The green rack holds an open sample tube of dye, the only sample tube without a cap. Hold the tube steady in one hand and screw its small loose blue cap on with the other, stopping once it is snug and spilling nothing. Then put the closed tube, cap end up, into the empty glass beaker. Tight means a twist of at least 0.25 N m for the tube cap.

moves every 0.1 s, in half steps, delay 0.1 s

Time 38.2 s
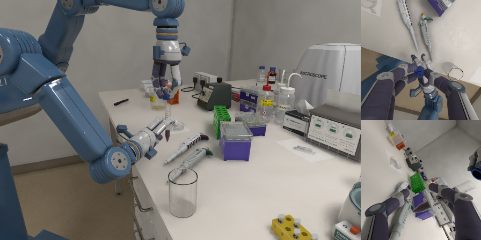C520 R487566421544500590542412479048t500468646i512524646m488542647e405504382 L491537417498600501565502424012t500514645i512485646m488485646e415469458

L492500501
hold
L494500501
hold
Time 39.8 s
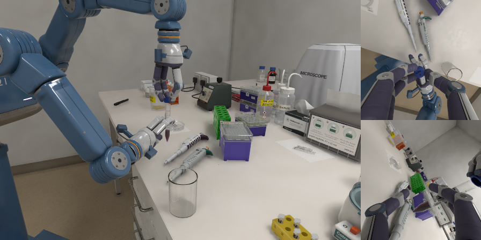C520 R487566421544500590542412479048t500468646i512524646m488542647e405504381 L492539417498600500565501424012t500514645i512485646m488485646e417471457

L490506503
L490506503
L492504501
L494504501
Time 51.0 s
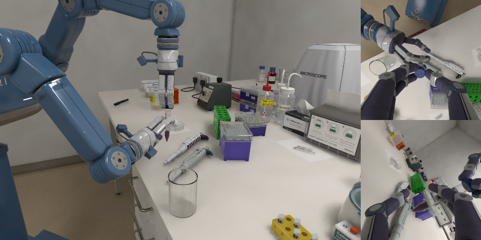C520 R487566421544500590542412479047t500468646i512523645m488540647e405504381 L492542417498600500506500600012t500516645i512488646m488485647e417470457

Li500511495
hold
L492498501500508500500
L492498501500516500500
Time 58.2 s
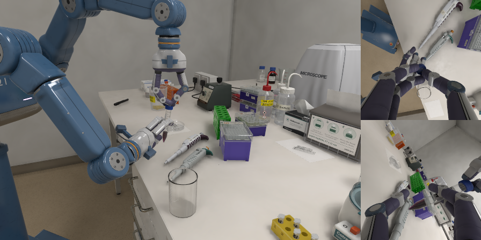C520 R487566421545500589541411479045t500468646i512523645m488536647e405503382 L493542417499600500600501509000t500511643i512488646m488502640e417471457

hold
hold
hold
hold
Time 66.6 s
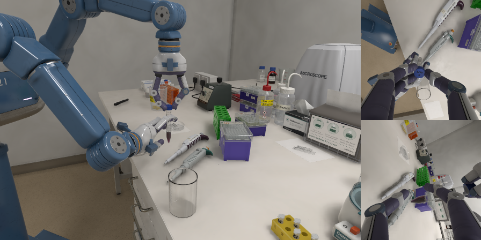C520 R488567418545518587537407500050t500467646i512514647m488553646e403497382 L493544417499600500600501510012t500515645i512485647m488485646e417472456

Rm500501502
Rm500500501
hold
Rm500499499
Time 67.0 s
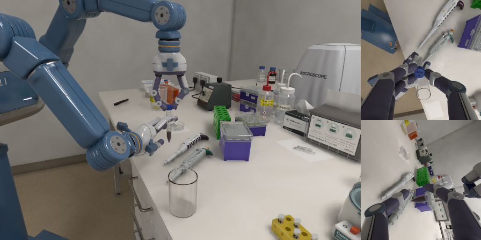C520 R488567418545518587537407500051t500467646i512514647m488555648e403497382 L493544417499600500600501510012t500514645i512485647m488485646e417472456

hold
hold
hold
hold
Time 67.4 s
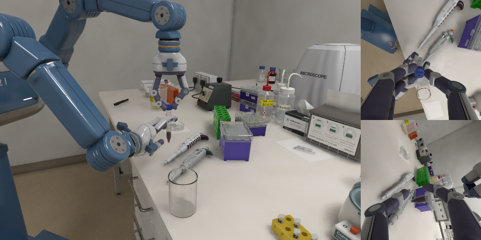C520 R488567418545518587537407500051t500467646i512514647m488554647e403497382 L493544417499600500600501510012t500514645i512485647m488485646e417472456

hold
Li500512495
hold
hold
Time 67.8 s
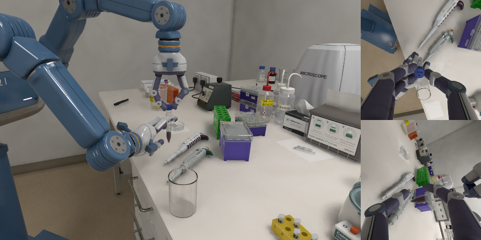C520 R488567418545518587537407500051t500467646i512514647m488554647e403497382 L493544417499600500600501510012t500515645i512486647m488485646e417472456

hold
hold
hold
hold
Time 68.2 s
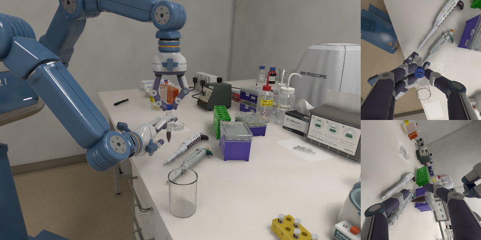C520 R488567418545518587537407500051t500467646i512514647m488554647e403497382 L493544417499600500600501510012t500515645i512486647m488485646e417472456

hold
hold
hold
hold
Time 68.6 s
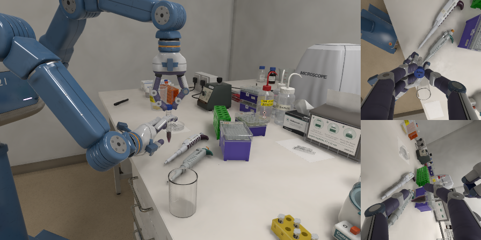C520 R488567418545518587537407500051t500467646i512514647m488554647e403497382 L493544417499600500600501510012t500515645i512486647m488485646e417472456

hold
hold
hold
hold
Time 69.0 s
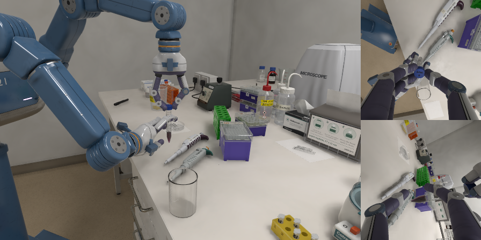C520 R488567418545518587537407500051t500467646i512514647m488554647e403497382 L493544417499600500600501510012t500515645i512486647m488485646e417472456

hold
hold
Rm500500501
hold
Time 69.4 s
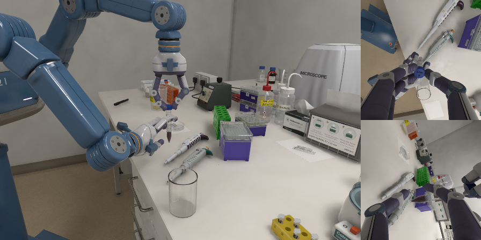C520 R488567418545518587537407500051t500467646i512514647m488554647e403497382 L493544417499600500600501510012t500515645i512486646m488485646e417472456

hold
Rm500498500
Rm500498499
Rm500497498
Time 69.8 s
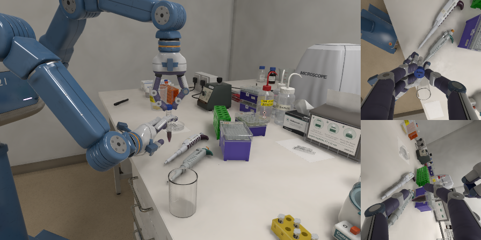C520 R488567418545518587537407500051t500467646i512514647m488554647e403497382 L493544417499600500600501510012t500515645i512486646m488485646e417472456

hold
Rm500500499
Rm500502500
Rm500504501
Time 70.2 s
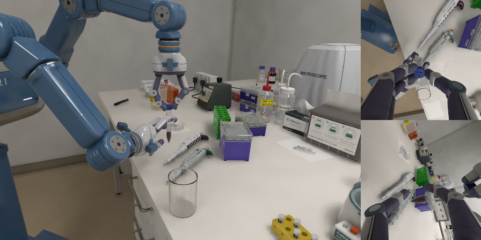C520 R488567418545518587537407500050t500467646i512514647m488553646e403497382 L493544417499600500600501510012t500515645i512486646m488485646e417472456

Rm500503502
Rm500501502
Rm500499502
Rm500497501
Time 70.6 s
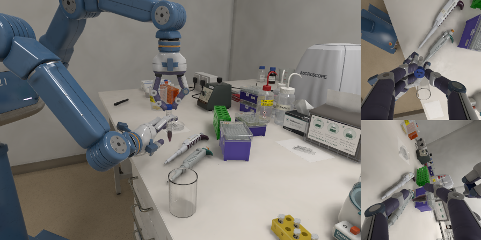C520 R488567418545518587537407500052t500467646i512514647m488556648e403497382 L493544417499600500600501510012t500515645i512486646m488485646e417472456

Rm500496500
Rm500496499
Rm500500498
Rm500502497
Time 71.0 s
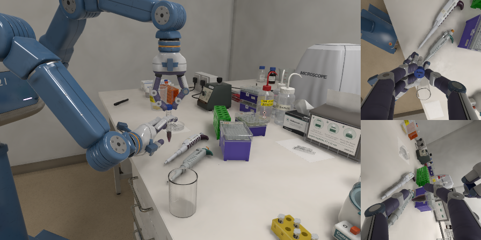C520 R488567418545518587537407500050t500467646i512514647m488552647e403497382 L493544417499600500600501510012t500515645i512486646m488485646e417472456

Rm500503497
Rm500503498
Rm500503500
Rm500502502
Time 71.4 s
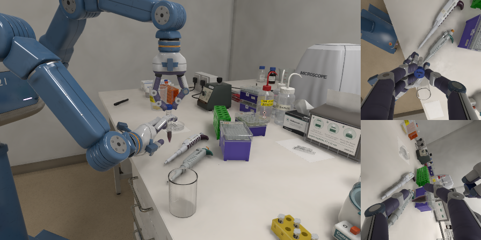C520 R488567418545518587537407500051t500467646i512514647m488555645e403497382 L493544417499600500600501510012t500515645i512486646m488485646e417472456

Rm500497503
Rm500494504
Rm500496501
Rm500497500
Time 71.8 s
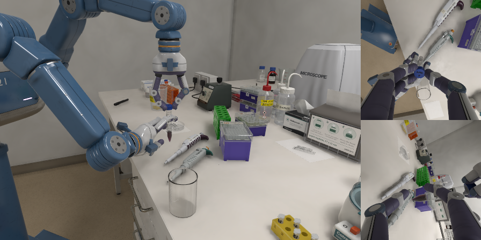C520 R488567418545518587537407500050t500467646i512514647m488553648e403497382 L493544417499600500600501510012t500515645i512486646m488485646e417472456

Rm500499498
Rm500500498
Rm500502498
Rm500504498
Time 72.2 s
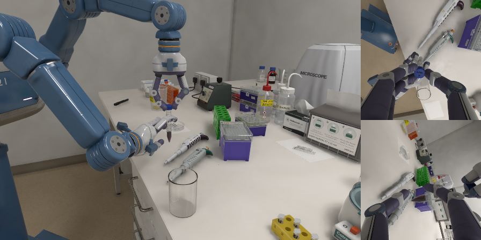C520 R488567418545518587537407500050t500467646i512514647m488553646e403497382 L493544417499600500600501510012t500515645i512486646m488485646e417472456

Rm500504499
Rm500504501
Rm500500502
Rm500496503
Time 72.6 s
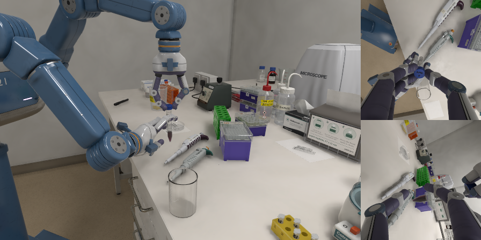C520 R488567418545518587537407500052t500467646i512514647m488557646e403497382 L493544417499600500600501510012t500515645i512486646m488485646e417472456

Rm500494503
Rm500492503
Rm500493501
Rm500495499
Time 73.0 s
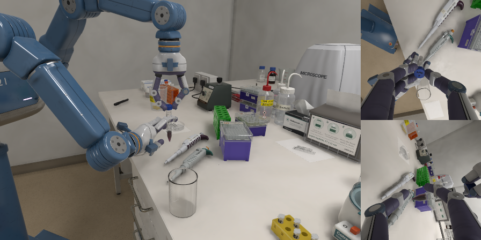C520 R488567418545518587537407500049t500467646i512514647m488551649e403497382 L493544417499600500600501510012t500515645i512486646m488485646e417472456

Rm500502497
Rm500506496
Rm500507496
Rm500510496
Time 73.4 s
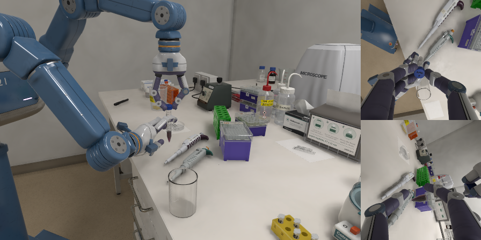C520 R488567418545518587537407500050t500467646i512514647m488553645e403497382 L493544417499600500600501510012t500515645i512486646m488485646e417472456

Rm500509498
Rm500504501
Rm500498503
Rm500494503
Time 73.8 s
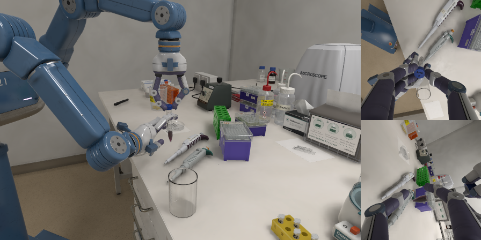C520 R488567418545518587537407500054t500467646i512514647m488560645e403497382 L493544417499600500600501510012t500515645i512486646m488485646e417472456

Rm500494502
hold
Rm500496500
Rm500495500
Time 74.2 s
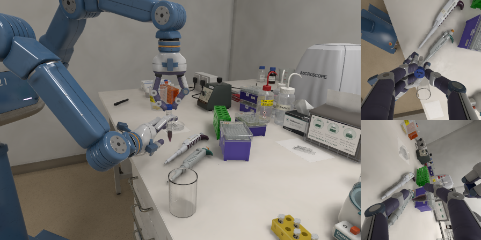C520 R488567418545518587537407500051t500467646i512514647m488555647e403497382 L493544417499600500600501510012t500515645i512486646m488485646e417472456

Rm500495500
Rm500496501
hold
Rm500500501
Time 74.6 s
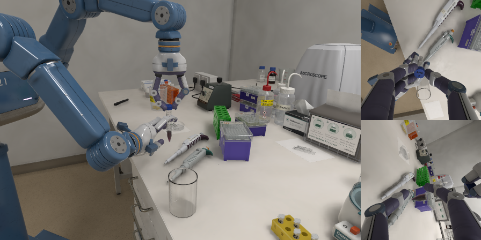C520 R488567418545518587537407500049t500467646i512514647m488552647e403497382 L493544417499600500600501510012t500515645i512486646m488485646e417472456

Rm500502501
Rm500505500
Rm500505499
Rm500505498
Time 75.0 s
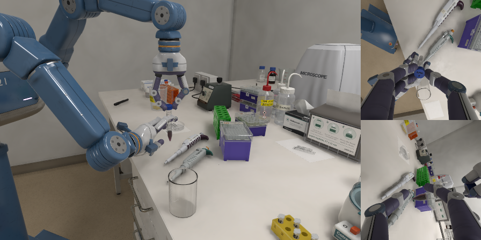C520 R488567418545518587537407500051t500467646i512514647m488555647e403497382 L493544417499600500600501510012t500515645i512486646m488485646e417472456

Rm500503498
Rm500499498
Rm500496500
R494494497m500495501
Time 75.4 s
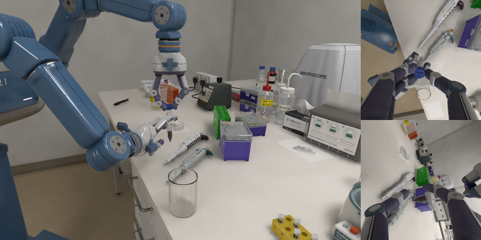C520 R488567418545518587537407500052t500467646i512514647m488556645e403497382 L493544417499600500600501510012t500515645i512486646m488485646e417472456

R493492491m500494502
R490488479m500494503
R485484468m500499501
R480480462m500502500
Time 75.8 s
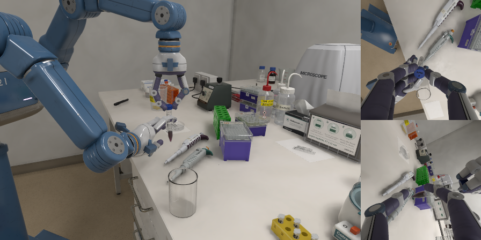C520 R487565413545518587537407500049t500467646i512514647m488551648e402495378 L493544417499600500600501510012t500515645i512486646m488485646e417472456

R477480455m500503499
R464486448
R451490438
R438492425
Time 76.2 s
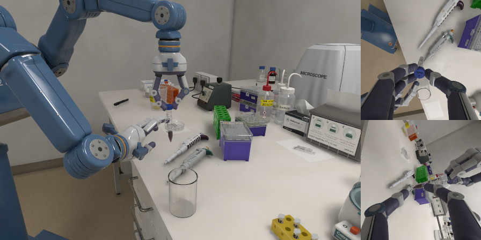C520 R481562400545518587537407500050t500467646i512514647m488553647e398490369 L493544417499600500600501510012t500515645i512486646m488485646e417472456

R427494415 L492498495498498500500
R420494407 L495496475492486499500
R418494404 L497496455486472500500
R416494400 L501496436480458502500
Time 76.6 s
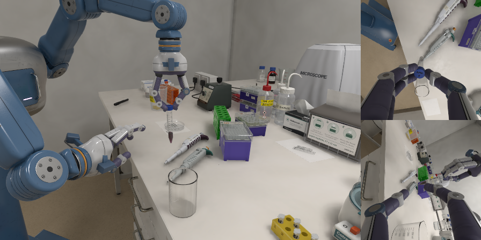C520 R467562384545518587537407500050t500467646i512514647m488554647e391487356 L493544413500600496599501517012t500515645i512486646m488485646e418472456

R418494400 L503496422476450501500
R422496405 L501496418474448501500
R422496409 L499498417474446501500
R432496422 L496502431478454500500
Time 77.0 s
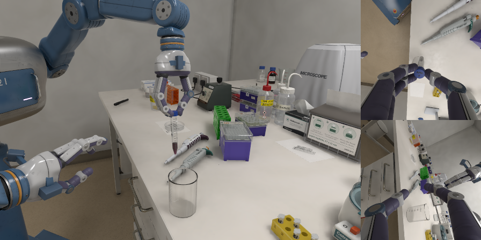C520 R448561360545517587537407499050t500467646i512514647m488554647e370486331 L498542392505597477582509556012t500515645i512486646m488485646e421481450

R448496440 L494504449482464500500
R466496462 L491504475488478501500
R482496480 L486508498
hold
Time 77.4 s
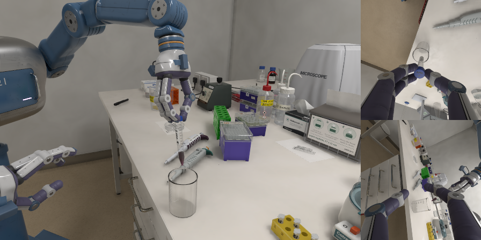C520 R441560351545518588537407500050t500467646i512514647m488554647e361488324 L500540382511595470571514569012t500515645i512486646m488485646e422485448

hold
L476514515500500502500
R494498499500502500500 L476514513
L476514513502500502500
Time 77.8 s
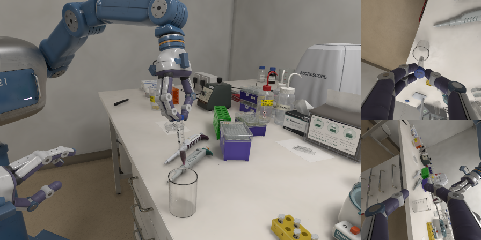C520 R441560351545518588537407500050t500467646i512514647m488554647e361488324 L500539382512594469572514568012t500515645i512486646m488485646e422484448

hold
hold
hold
hold
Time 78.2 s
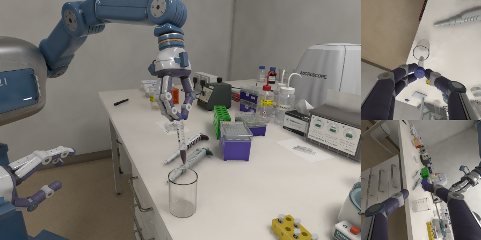C520 R441560351545518587537407500050t500467646i512514647m488554647e361488324 L500539382512594469571514569012t500515645i512486646m488485646e421484448

L476520517
hold
hold
L476518515504500504500
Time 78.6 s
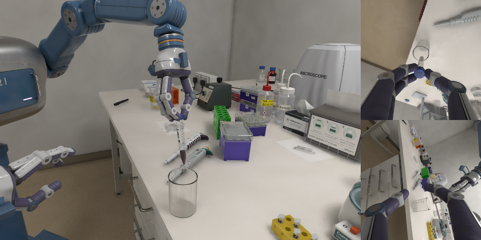C520 R441560351545518587537407500050t500467646i512514647m488554647e361488324 L500540382512594469572514569012t500515645i512486646m488485646e421483448

hold
L478520516
hold
hold
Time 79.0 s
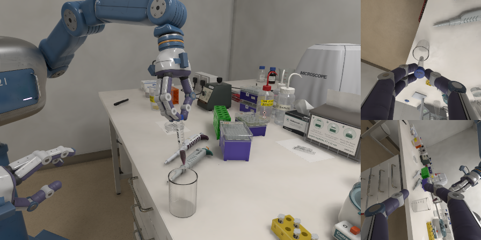C520 R441560351545518587537407500050t500467646i512514647m488554647e361488324 L500540382512594469571513569012t500515645i512486646m488485646e421484448

hold
hold
hold
hold
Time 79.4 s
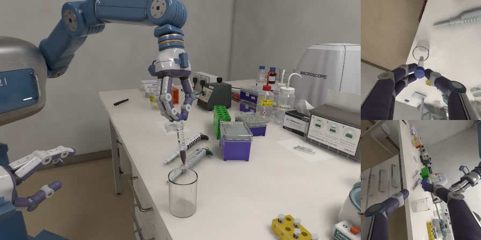C520 R441560351545518587537407500050t500467646i512514647m488554647e361488324 L500540382512594469571513569012t500515645i512486646m488485646e421484448

hold
hold
hold
L474518513
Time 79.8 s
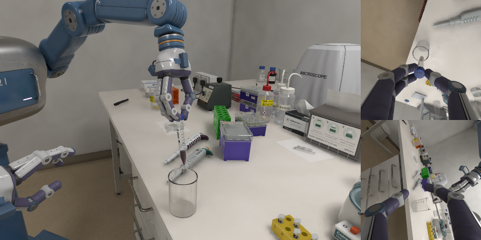C520 R441560351545518587537407500050t500467646i512514647m488554647e361488324 L500540382512594469571513569012t500515645i512486646m488485646e421484448

L473522511
L471534507
L471548505
L475562505
